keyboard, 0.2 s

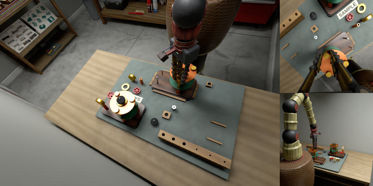R 84 486 348, 0 100 0, -49 0 87, 29. Base. Camera 668, -16 85 50, 98 19 0

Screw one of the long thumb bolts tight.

> x14
